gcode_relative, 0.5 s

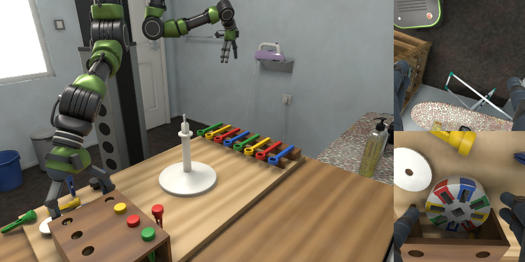R 242 -611 64, 22 -6 -97, 25 97 0, 108, tips 0 -64 146, 12 61 147, -12 62 146. L 329 382 260, 0 0 -100, 17 99 0, 126, tips 0 75 145, 12 -74 147, -12 -74 147. Base. Camera 655 -944 449, -34 85 -41, 93 36 -3

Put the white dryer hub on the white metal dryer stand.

T1 G91 G1 X3.3 Y-1.9 Z-13.1 A-0.1 B-0.6 C0.0 S108.8
T2 G91 G1 X0.2 Y-0.4 Z0.1
